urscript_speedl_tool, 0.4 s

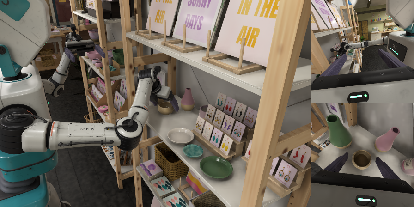R 41 546 1049, 31 79 52, 86 0 -52, 110. L -310 297 1069, 50 14 -86, -86 -3 -51, 128. Camera 582, -1 45 89, 100 2 0

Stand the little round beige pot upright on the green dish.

speedl(in_tool([-0.001, -0.001, 0.002, 0.00, 0.00, 0.00]), a=5) # right
rq_move(110) # right
speedl(in_tool([0.000, 0.000, 0.000, 0.00, 0.00, 0.00]), a=5) # left
rq_move(0) # left
